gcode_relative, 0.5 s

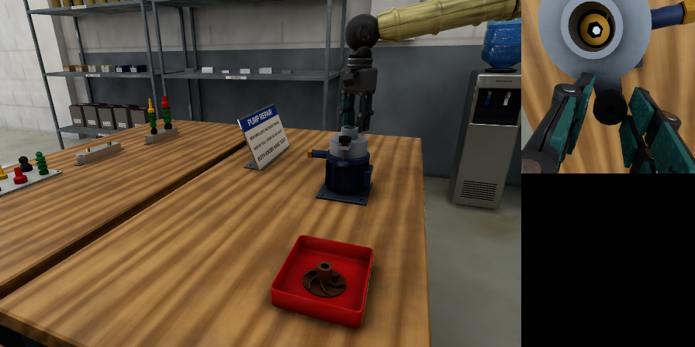R 704 -446 176, 0 -1 -100, 92 -39 1, 36. Camera 491 472 390, 46 -81 -36, -88 -48 -3

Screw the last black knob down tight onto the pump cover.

G91 G1 X1.4 Y1.0 Z-0.2 A-0.1 B0.6 C58.0 S36.5
